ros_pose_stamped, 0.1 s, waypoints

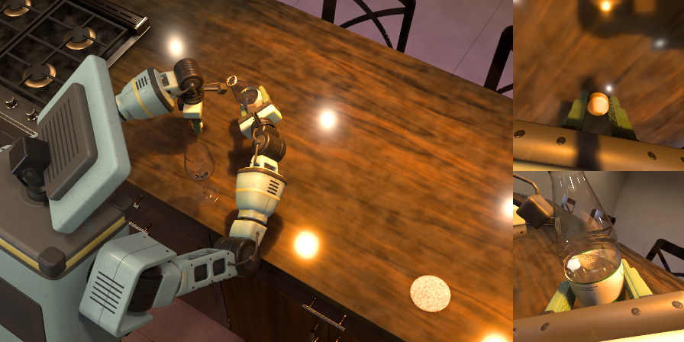R 715 -78 1039, 68 72 -14, 69 -55 48, 59. L 599 42 965, 0 0 -100, -85 -53 0, 30. Camera -327 -913 2600, 44 36 -82, 56 -83 -6
right_pose: {position: {x: 0.7150, y: -0.0777, z: 1.0390}, orientation: {x: -0.595, y: -0.464, z: -0.648, w: 0.103}}
right_gripper: {position: 0.0589}
left_pose: {position: {x: 0.5993, y: 0.0416, z: 0.9646}, orientation: {x: 0.874, y: -0.486, z: 0.001, w: 0.001}}
left_gripper: {position: 0.0303}

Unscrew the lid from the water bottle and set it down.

right_pose: {position: {x: 0.7153, y: -0.0781, z: 1.0400}, orientation: {x: -0.595, y: -0.463, z: -0.649, w: 0.105}}
right_gripper: {position: 0.0539}
left_pose: {position: {x: 0.5969, y: 0.0435, z: 0.9332}, orientation: {x: 0.874, y: -0.485, z: 0.007, w: 0.001}}
left_gripper: {position: 0.0244}
